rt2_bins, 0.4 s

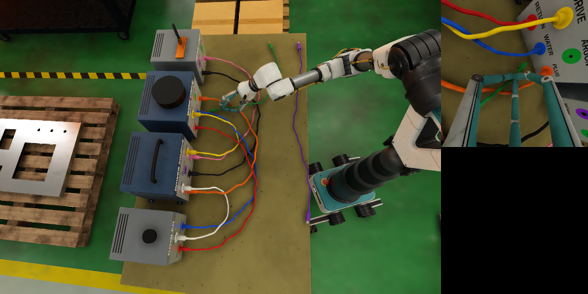R 538 -468 36, 68 -12 -72, 20 -92 34, 0, tips 0 -7 198, 2 1 197, -5 5 198. Base. Camera 580 96 1089, 2 -34 -94, -96 27 -12

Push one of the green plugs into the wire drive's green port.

0 103 106 146 127 120 128 250 128 126 129 130 129 129 126 129 129 128 128 128
